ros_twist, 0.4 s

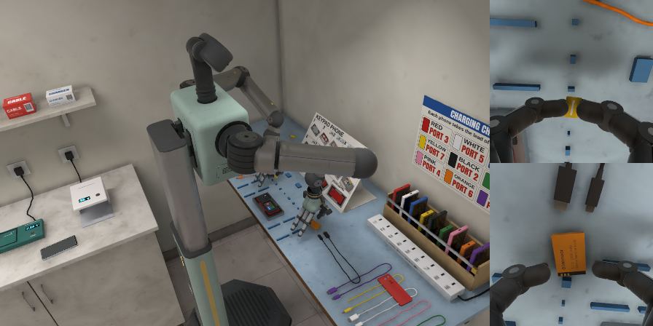R 373 -155 881, -1 0 -100, -98 -21 1, 38, tips 0 -29 129, 23 103 129, 0 27 131, -23 100 131. L 374 178 898, 2 1 -100, 100 -3 1, 7, tips 0 14 128, 23 -91 138, 0 -10 130, -23 -91 138. Base. Camera -286 -1141 2066, 29 75 -59, 90 -43 -10

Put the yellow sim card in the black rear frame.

right_twist: {linear: {x: 0.000, y: -0.001, z: 0.000}, angular: {x: 0.00, y: 0.00, z: 0.00}}
right_gripper: {position: 0.038}
right_thumb: {thumb_x: 0.000, thumb_y: 0.000, thumb_z: 0.000}
right_index: {index_x: 0.000, index_y: 0.000, index_z: 0.000}
right_middle: {middle_x: 0.000, middle_y: 0.000, middle_z: 0.000}
right_ring: {ring_x: 0.000, ring_y: 0.000, ring_z: 0.000}
left_twist: {linear: {x: -0.116, y: -0.172, z: 0.008}, angular: {x: -0.01, y: 0.01, z: 0.12}}
left_gripper: {position: 0.004}
left_thumb: {thumb_x: 0.000, thumb_y: 0.000, thumb_z: 0.000}
left_index: {index_x: 0.000, index_y: 0.000, index_z: 0.000}
left_middle: {middle_x: 0.000, middle_y: 0.000, middle_z: 0.000}
left_ring: {ring_x: 0.000, ring_y: 0.000, ring_z: 0.000}
cmd_vel: {linear: {x: 0.000, y: 0.000}, angular: {z: 0.000}}
